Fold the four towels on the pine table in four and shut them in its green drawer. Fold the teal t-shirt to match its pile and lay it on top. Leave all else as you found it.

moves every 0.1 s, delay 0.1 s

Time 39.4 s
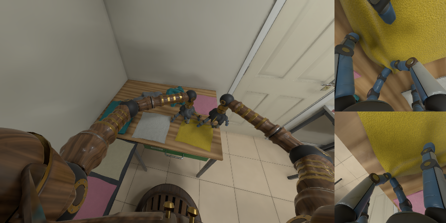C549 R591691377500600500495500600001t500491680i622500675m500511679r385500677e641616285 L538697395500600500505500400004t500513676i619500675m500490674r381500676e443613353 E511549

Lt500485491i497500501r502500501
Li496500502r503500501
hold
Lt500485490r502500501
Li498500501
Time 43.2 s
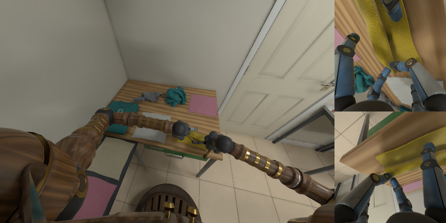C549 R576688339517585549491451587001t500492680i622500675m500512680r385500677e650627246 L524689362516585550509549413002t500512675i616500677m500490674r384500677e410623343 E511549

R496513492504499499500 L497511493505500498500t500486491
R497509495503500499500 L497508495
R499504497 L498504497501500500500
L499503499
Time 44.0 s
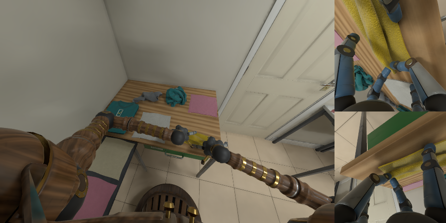C549 R574693337517582554490447584001t500492680i623502675m500512680r385500677e649629243 L523693359516582554510554416002t500512675i616500677m500490674r385497677e410625342 E511549

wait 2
Ri506498497
R499500499t500519487i510498494m500471480r496500498 L499500499t500490493i503500498m500517488r496503498
R499499499t500500495i515498489m500492491r485500492 Lt500504499i515500492m500499497r484503492
R499498499t500482499i511499492m500517499r474500485 L498499499t500518503i524500485m500481503r480503489
R499497499t500478500i514499489m500524500r479500487 L498498498500500498500t500522504i521500487m500476505r478503486
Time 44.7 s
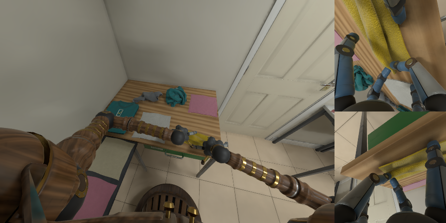C549 R574693337518582554490447584003t500490678i633500668m500512678r376500673e649629243 L523693359517582554510554416006t500514674i624500673m500489673r377498673e410625342 E511549

R499496499t500479500i511500491m500526502r484500488 L499497498t500520504i515500489m500476506r481502486
R499496499t500486500m500514501r495500495 L499497498t500509502i510500492m500488503r485501488
R499497498t500494500i503500497m500504500r492500493 L499497499t500502501i506500495r493500494
R499497498r495500496 L499497499t500499500
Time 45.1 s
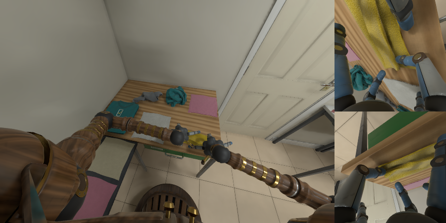C549 R574692336518582554490447584050t500466678i645500659m500536679r360500663e649629243 L523692359518582554510553416051t500536679i644500659m500465679r354500658e409625342 E511549

R499497499t500500501i502500498 L499497499
R499497499i504500497r498500498 L499497499
R499497499 L499497499
R499497499i502500498 L499497498
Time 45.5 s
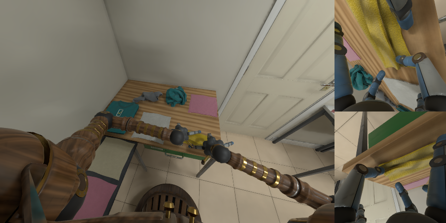C549 R574691336518582554490447584051t500465679i645500659m500535678r355500658e650628243 L523691359518582554511553416050t500535679i646500657m500465679r354500657e409625342 E511549

hold
L499499499
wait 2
R498498496 L498498497
R497497492 L497497493
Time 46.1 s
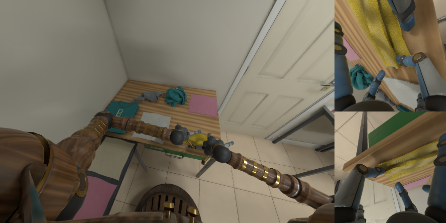C549 R574690336518582554490447584051t500465679i646500657m500535678r354500658e650628243 L523690358518582554511553416050t500535679i646500657m500465679r354500657e409625341 E511549

R495495489 L496495489e499499501
R495494487 L495494486e499498501
R495494486 L495494485
R495493486 L494494486
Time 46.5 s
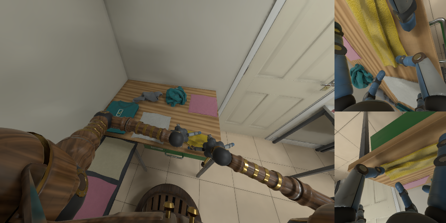C549 R573688331518582554490447584051t500465679i646500657m500535678r354500658e650628241 L521688353518582554511553416050t500535679i646500657m500465679r354500657e408625341 E511549

R495493486 L494493487
R495493487 L492493488
R496492490497500501500 L489492490496500501500
R497491493493500502500 L486491493492500503500
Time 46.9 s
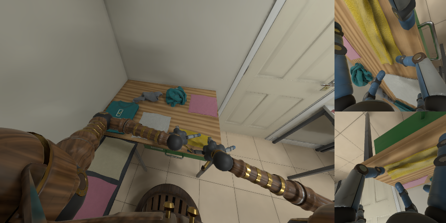C549 R571686325518583554490447584051t500465679i646500657m500535678r354500658e650628240 L518686348518582554510553416050t500535679i646500657m500465679r354500657e405625340 E511549

R498490497488500503500 L482490497489500504500e487489502
R499489500486500505500 L479489500486500505500e484486502
R500488501485500505500 L477488501485500505500e483486501
R500487501485500504500 L477487501485499505500e483488500
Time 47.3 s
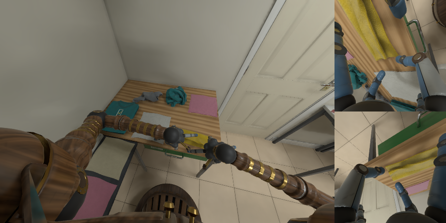C549 R570682324512592538492462592050t500465679i646500657m500535678r354500658e650628244 L510682347513592538507538408050t500535679i646500657m500465679r354500657e399620341 E511549

R499488501485500505500e497497523 L476487502485499505500e484488500
R500488501485500505500e502487527 L476487502484500505500
R500488501485500505500e507477531 L477488501484500505500
R500488501485500504500e508472531 L478489501485500505500
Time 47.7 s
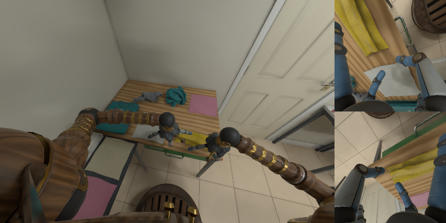C549 R570676324505598517494484598050t500465679i646500657m500535678r354500658e651622255 L500676346506598517505516401050t500535679i646500657m500465679r354500657e392615340 E511549

R500490501488500503500e506476525 L481491501488500504500
R500493501491500503500e504482518 L486493501491500503500
Re502491509 L493496500495499502500
R500498499
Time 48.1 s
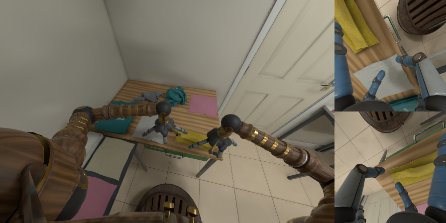C549 R570673324500600500495500600050t500465679i646500657m500535678r354500658e653614262 L493673346501600501505501400050t500535679i646500657m500465679r354500657e389613340 E511549

hold
hold
hold
R499500500
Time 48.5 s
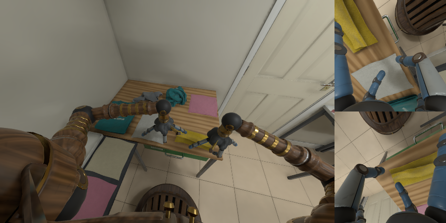C549 R570673324500600500495500600050t500465679i646500657m500535678r354500658e653615262 L493673346500600500506500400050t500535679i646500657m500465679r354500657e389613340 E511549

L499499499
R499500500
hold
R500500499
hold
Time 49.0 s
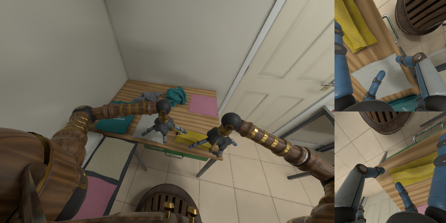C549 R570673324500600500495500600050t500465679i646500657m500535678r354500658e653615262 L493673346500600500506500400050t500535679i646500657m500465679r354500657e389613340 E511549

hold
R504499499500502500500 L506501502500502500500t500494500m500506500
R510498499500504500500 L513503505500504500500t500489500m500511500
R516498499500506500500 L521505508500506500500t500488500m500512500
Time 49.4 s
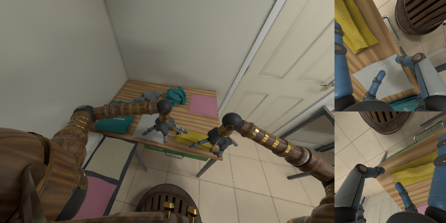C549 R573673324500600500498500600050t500465679i646500657m500535678r354500658e654615260 L496674347500600500503500400041t500529679i646500657m500469679r354500657e392613342 E511549

R520498498500507500500 L527505510500507500500t500488500m500513500
R523498498500508500500 L530506511500508500500t500497499m500504498r501500501
R523497499500508500500 L530506511501508499500t500491495i495500504m500514493r505500504
R522497499500508500500 L529506511501508499500t500497500i499500500m500504500r500499500e528496512
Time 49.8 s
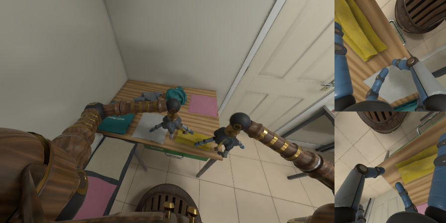C549 R582672323499600500509500600050t500465679i646500657m500535678r354500658e656614251 L508677352499600500491499400019t500519677i645500658m500481677r355500658e404613347 E511549

R521497499500508499500 L528506511501508499500t500494498i498500502m500508497r501500501e529494512
R522497499500508499500 L529506512501507499500t500490494i495500504m500515491r505500504
R522497499500508500500 L529506512500507499500t500502501i502500499m500498501r499500499
R521497498500508500500e504495486 L528506511500508499500t500498500i499500501m500503499r501500501
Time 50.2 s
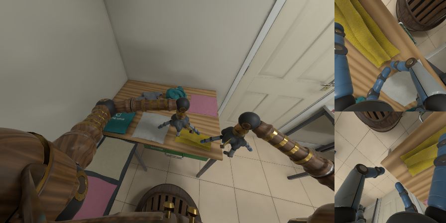C549 R592671323500600500521500598050t500465679i646500657m500535678r354500658e658613243 L521680358499600499479499402000t500511674i642500661m500493672r358500661e418611352 E511549

R519498498500507499500 L526507511501508499500t500507505i504500496m500490507r496500496
R516498499500506499500 L523508511501506499500t500502501i501500499m500497502r498500498
R512498499500505500500 L521510510501504499500t500496498i500500499m500506497r504500503
R506498499 L517512508501502499500t500499500i504500496m499500500r499500499
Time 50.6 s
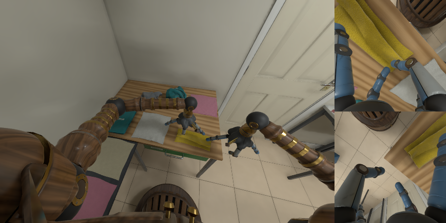C549 R599671323500600500531500595050t500465679i646500657m500535678r354500658e659612238 L532684363500600499470499405008t500515677i642500662m500487676r356500659e429611354 E511549

R502499499 L513513507t500496498i501500499m500505497r502500502e516501501
L509513506t500495497i498500501m500507496r505500504
L506512505t500496498i495500504m500506497r508500506
L503512502i494500505m500503499r508500506
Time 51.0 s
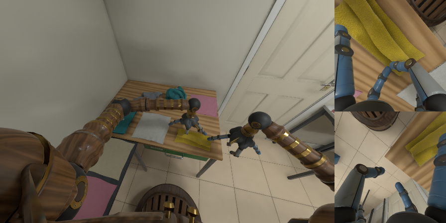C549 R600671323500600500531500595050t500465679i646500657m500535678r354500658e659612238 L537690366500600500469499405000t500510675i635500667m500493673r361500663e434612354 E511549

L501511501t500502502i494500504m500497502r508500506
L500508500t500506504i509500493m500491505r491500493
L499505499
L499503499r490500492
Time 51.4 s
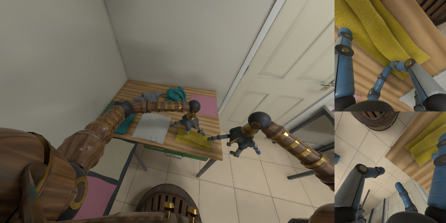C549 R600671323500600500531500595050t500465679i646500657m500535678r354500658e659612238 L538694366500600500470500405009t500515678i638500664m500486677r359500661e435614353 E511549

Li506500494r495500496
Li505500495m500499501
Lt500501500i505500496
Li505500496
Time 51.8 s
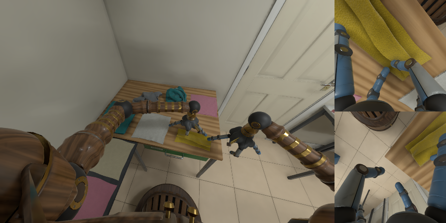C549 R600671323500600500531500595050t500465679i646500657m500535678r354500658e659612238 L538695366500600500470500405012t500515679i641500662m500484679r353500657e435614353 E511549

Li505500496
R499498499 Lt500501501
hold
hold
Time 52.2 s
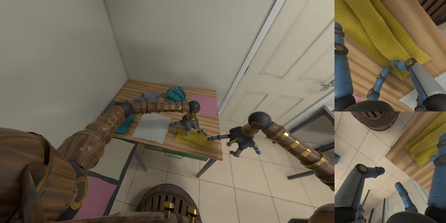C549 R600671323500600500531500595050t500465679i646500657m500535678r354500658e659612238 L538694366500600500470500405013t500516679i646500657m500484679r354500657e435614353 E511549

Lt500501500
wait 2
L499501499t500501500
L499504499
L499505499
L499505499
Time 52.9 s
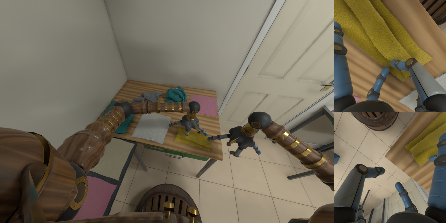C549 R600671323500600500531500595050t500465679i646500657m500535678r354500658e659612238 L538696366500600500470500405013t500516678i646500657m500484679r354500657e435615352 E511549

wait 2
Lt500502502
hold
Lt500506502m500496500
L498502499t500513502m500490500
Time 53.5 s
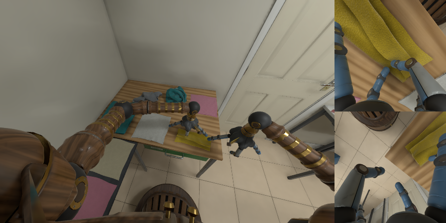C549 R600671323500600500531500595050t500465679i646500657m500535678r354500658e659612238 L538696366500600500470500405012t500515678i646500657m500484679r354500657e435615352 E511549

L498503497t500521501m500485500
L498502495t500528501m500483500
L498501495t500532500m500482500
L498501495t500528500
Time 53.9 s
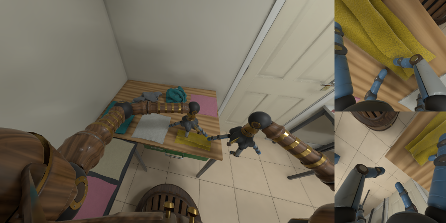C549 R600671323500600500531500595050t500465679i646500657m500535678r354500658e659612238 L538696365500600500470500405046t500535677i646500657m500469678r354500657e434615352 E511549

L498502495t500519500
L498501495t500510501
L497501495t500503502e500498502
L497501495t500499503e500498502
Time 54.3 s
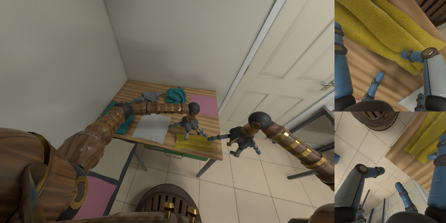C549 R600671323500600500531500595050t500465679i646500657m500535678r354500658e659612238 L537696364500600500470500405077t500555676i646500657m500459679r354500657e434615352 E511549

L498500496t500496503e501500500
L498500496t500495503
L498501496t500495502
L498502496t500495501
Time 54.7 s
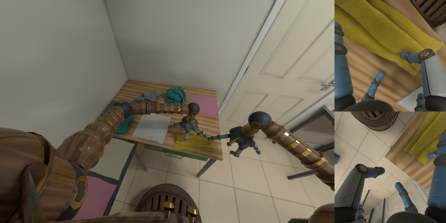C549 R600671323500600500531500595050t500465679i646500657m500535678r354500658e659612238 L537696363500600499470499405071t500548679i646500657m500458679r354500657e433615352 E511549

L498502497t500495501
L498502497t500496501
L498502497t500496500
L498502497t500497500
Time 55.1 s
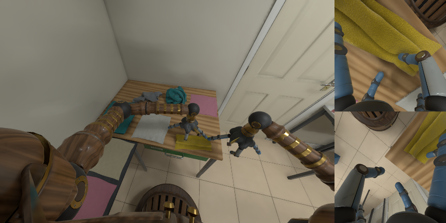C549 R600671323500600500531500595050t500465679i646500657m500535678r354500658e659612238 L536696361500600499470499405065t500543680i646500657m500458679r354500657e433615352 E511549

L498502497
L499502497
L499502498
hold
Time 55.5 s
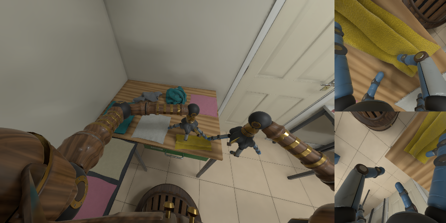C549 R600671323500600500531500595050t500465679i646500657m500535678r354500658e659612238 L536696360500600499470499405062t500540679i646500657m500458679r354500657e433616352 E511549

Lt500501500
Lt500503500m500498500
L499502498t500510500m500493500
L498502497t500518500m500487500
L498502495t500526500m500484500
L498501495t500531499m500482500
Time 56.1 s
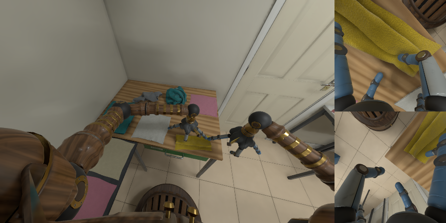C549 R600671323500600500531500595050t500465679i646500657m500535678r354500658e659612238 L536696360500600499470499405080t500549678i646500657m500450679r354500657e432616352 E511549

L498501495t500527499m500486500
L498501495t500519499
L497501496
L497500496t500503501m500499500
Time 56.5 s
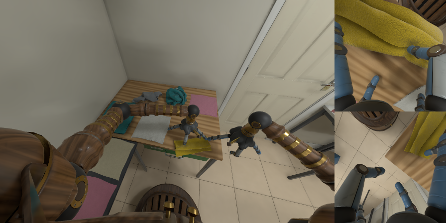C549 R600671323500600500531500595050t500465679i646500657m500535678r354500658e659612238 L535696358500600499470499405125t500579677i646500657m500434679r354500657e431616351 E511549

L498500496t500498501
L498500496t500495502
L498500496t500493501
L498500496t500492501
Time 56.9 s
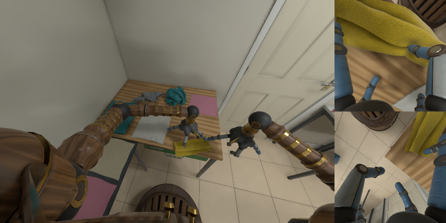C549 R600671323500600500531500595050t500465679i646500657m500535678r354500658e659612238 L535696357500600499470499405123t500576678i646500657m500434679r354500657e431617351 E511549

L499501496t500492501
L499501497t500492501
L499501497t500493500
L498501497t500493500
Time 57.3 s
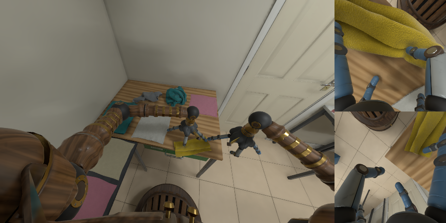C549 R600671323500600500531500595050t500465679i646500657m500535678r354500658e659612238 L534696356500600499469499405116t500569679i646500657m500434679r354500657e431617351 E511549

L498501497
L499501497
Lt500497500
hold
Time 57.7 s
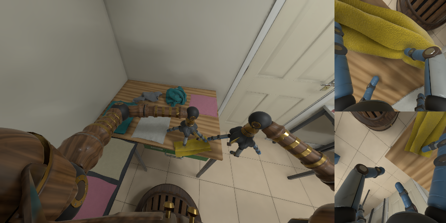C549 R600671323500600500531500595050t500465679i646500657m500535678r354500658e659612238 L534696354500600499469499405111t500565679i646500657m500434679r354500657e430618351 E511549

hold
R498500502t500505500m500495500 L499498500t500494500m500506500
R496501506m500490500 L499495500t500489500m500511500
R494502510t500505500m500490500 L500493501t500488500m500512500
R493503513t500505500m500495500 L499490500t500488500m500512500
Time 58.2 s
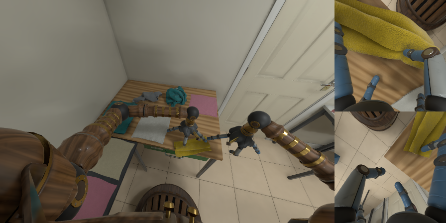C549 R599671325500600500531500595040t500469679i646500657m500530679r354500658e659612241 L534695354500600499470499405097t500557679i646500657m500441679r354500657e430617351 E511549

R492504514t500505500m500497500 L499488499t500488500m500512500e501492504
R491504514t500505498i498500501m500494497r501500501 L498489499t500488500m500512500
R488504514502497499500t500502500i500499500m500499500r500500499 L495493498501497500500t500488500m500512500
R485505513502493500500t500503498i499500501m500495498r501500501 L493496497502494500500t500488500m500512500
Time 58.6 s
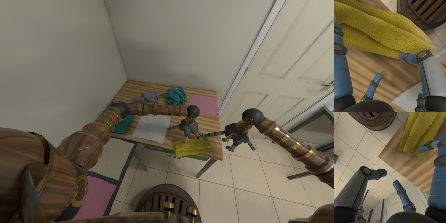C549 R596673331500600500530500595028t500475678i645500658m500523678r355500658e657614248 L534691354500600500470500405068t500542679i646500657m500455679r354500657e429615352 E511549

R484505513502492500500t500506498i495500504m500492497r506500505 L492498497502492500500t500488500m500512500
R483505513503492500500t500500501i500501500m500502501r499500499e496500518 L491498497502492500500t500488500m500512500
R482506513503492500500i502501498 L491498496502492500500t500494500m500512500
R483506513503492499500t500496502i503501497 L491499496502492500500t500496500m500506500
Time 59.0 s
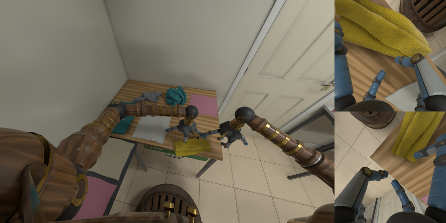C549 R590676337500600503518497598023t500478678i643499660m500520677r357500660e655614256 L530690353500600503482503402039t500527679i646500658m500468679r354500657e426617350 E511549

R483506513502492500500i503501497 L491499496502492500500t500498499m500502499
R483506513502492500500i502501499 L491499496502493500500t500495498i498500502m500505497r503500502
R483506513503493500500i503501498 L491498497503493500500t500499500i500501500m500502500r501500500e494501498
R483506514503493500500 L491498497503492500500e494501498
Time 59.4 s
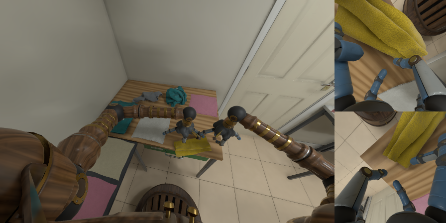C549 R583679344499600506505494600030t500475679i646500657m500525679r354500657e652615263 L527690352499600506494506400029t500523678i645500658m500475678r355500658e422618349 E511549

R483506514503493500500 L491498497502492500500i502501498r498500499e495502498
R483506513502493499500i501501499 L491499496502493500500i505501495r499500500
R483506513502493499500i502502498 L492499495502493500500i506501494
R483506514503493499500i502502498 L492498496502492500500r501500501
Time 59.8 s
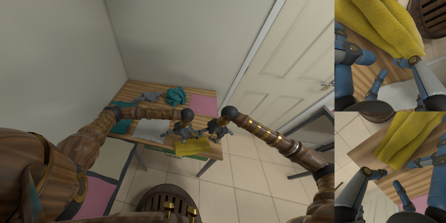C549 R576682350498600509493491599030t500475679i648499656m500525679r354500657e649615270 L523689351499600509507509401030t500524679i644500660m500475679r353500657e419620347 E511549

R482506514503493499500 L492498495503493500500
R483506514502493499500e491498520 L492498495503493500500i506501494
R484507513502494499500 L492499495503493500500
R485507511502495499500i501503499 L494499496503495500500i507502493
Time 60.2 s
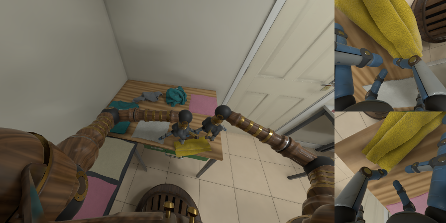C549 R569685356496599512480487597030t500475679i649499655m500525679r354500657e646615276 L519689351497599511520512403030t500524679i644499660m500475679r354500658e417623345 E511549

R490509507501497499500i500503500 L496501496502498500500i507502493
R495510504i499504500 L499503496i507502492
R497512501i498503502 L501504497i507503492
R498512500i496504504 L501504497i507503492
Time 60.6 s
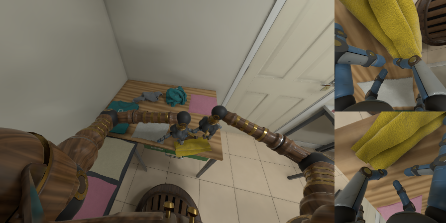C549 R566688359494599514474485595030t500475679i649499655m500525679r354500657e645617277 L517691350497599512526513404030t500524679i644499659m500475679r354500658e416624344 E511549

R498510500i496503504 L501503497e503496503
R499508500i494503505 L502501497i508503491e503496503
Ri493502506 Li508504490
Li509504489
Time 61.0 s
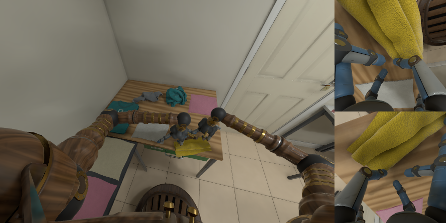C549 R565692359493599514474485595030t500475679i647501657m500525679r354500657e644619276 L517693350495599512526513404030t500524679i644499660m500475679r354500658e416624344 E511549

Ri496502503 Li511503488
Ri495502504 Li512503487
Ri497502502 L502497497502502499500i512503486
R498502500499500496500i499502501 L501497497502499499500i512503485
R497502500499497496500 L501497496501496499500i512502485
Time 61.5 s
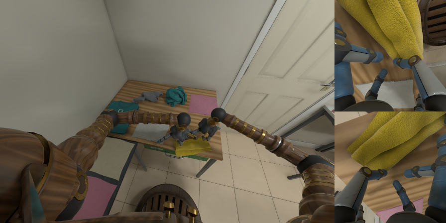C549 R565692359493599514473485595030t500475679i642501660m500525679r354500657e644619276 L517693350495599512527513405030t500524679i647501656m500475679r354500658e416625344 E511549

R497501499500493496500 L499497497501493499500i511501486
R497500498500489497500i500500501 L498499498501489500500i509500487
R497499498500487498500i502498499e502489509 L497500498501487500500i500499500
R497499498500487499500i503498498 L497500498501486500500i495498506
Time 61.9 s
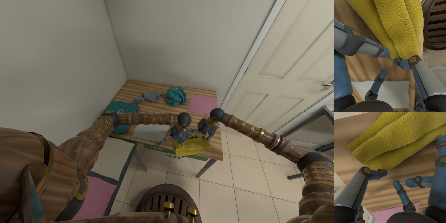C549 R564693359494599513459486590030t500475679i644502660m500525679r354500657e645615279 L517693349494599512541513410030t500524679i655502648m500475679r354500658e417628342 E511549

R498500498500488500500 L497500498501488500500i493498507e502505497
R498501498500490500500 L498501498500491500500i494499506
R499502499 L498503499500495500500i496499504
R499504499500499500500 L499505499
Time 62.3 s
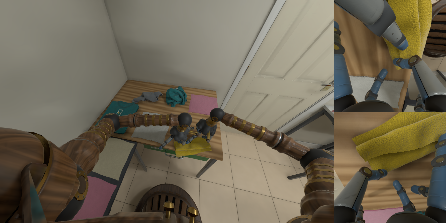C549 R563693358492599512445486582030t500475679i645500658m500525679r354500657e645613280 L516693349492599511555513418030t500524679i648500656m500475679r354500658e417631340 E511549

R499505499 L499505500
R499505499 L499505500
R499504500 L499504499
R499502500 L499503499t500501500
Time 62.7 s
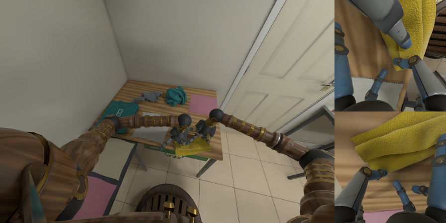C549 R563695358492599512445486582030t500476679i645500658m500525679r354500657e645614280 L516695349492599511555514418030t500524679i646500657m500475679r354500658e417631339 E511549

R499501499
hold
hold
R499501496500501500500t500498501 L498501498500501500500t500503501
R499501492500502500500 L498501497500502500500
